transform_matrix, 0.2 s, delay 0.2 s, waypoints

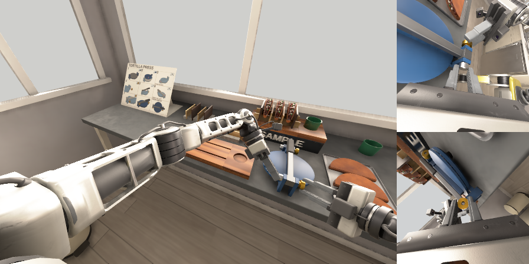R 494 -149 59, 60 72 -35, -54 3 -84, 24. L 503 -64 60, -40 -68 -61, -87 6 50, 20. Base. Head 24 34. Camera 121 35 437, 75 34 -56, 41 -91 0
right matrix: 0.594 -0.539 0.597 0.494 -0.693 0.034 0.720 -0.149 -0.409 -0.841 -0.354 0.059; gripper: 0.024
left matrix: 0.299 -0.866 -0.401 0.503 -0.730 0.063 -0.681 -0.064 0.615 0.496 -0.613 0.060; gripper: 0.020
base: 0.000 0.000 0.000
head: 0.424 0.598

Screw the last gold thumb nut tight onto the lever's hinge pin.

right matrix: 0.318 -0.874 0.367 0.494 -0.675 0.063 0.735 -0.148 -0.665 -0.482 -0.570 0.060; gripper: 0.000
left matrix: -0.024 -0.997 -0.071 0.503 -0.708 0.067 -0.703 -0.062 0.706 0.034 -0.708 0.058; gripper: 0.014
head: 0.418 0.597
